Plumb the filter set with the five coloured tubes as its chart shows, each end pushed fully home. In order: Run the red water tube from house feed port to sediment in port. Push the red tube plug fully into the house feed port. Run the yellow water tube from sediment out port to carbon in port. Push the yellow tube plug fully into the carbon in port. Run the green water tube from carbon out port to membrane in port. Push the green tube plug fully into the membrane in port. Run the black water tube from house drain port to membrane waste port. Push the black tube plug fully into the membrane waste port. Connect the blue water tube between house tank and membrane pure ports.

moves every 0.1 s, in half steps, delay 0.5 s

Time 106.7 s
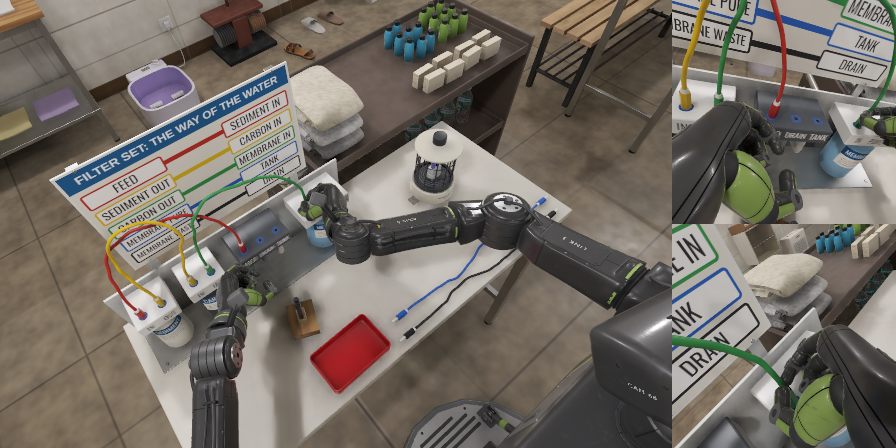C554 R467687397423552537543500590000t518536606i519558607m507544568r490540561l479539557e568669368 L454686349553563557573501431008t518470606i518436608m506456574r490460566l479461560e457664228

R573498470499498498500e546508533 L561508489482502520500
R596502470502494487500e566500544 L564512490481504519500
R616504475503488477500e583494548 L562514491481504519500e493488539
R628506484504482467500e597488549 L563516492482504520500e496486544
R633508492502480461500e603482543 L564516494482502520500
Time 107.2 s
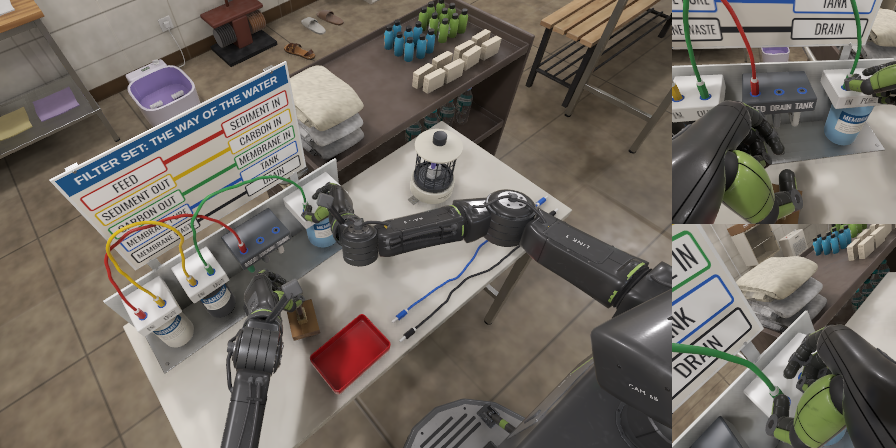C554 R473686395423552537543500590009t517530606i518564608m507544574r490540566l479539560e574670372 L467689344540580544571503429008t518470606i518436608m506456574r490460566l479461560e456661230

R634512499503480458500e612480538 L564520494482502520500
R634514506502478461500e620478528 L564520494482504520500
R634516510502480461500e629480520 L562522495482504520500
R633518516503480463500e630478506 L562522495482502520500
R631520519503480463500e634480494 L561524496481502519500
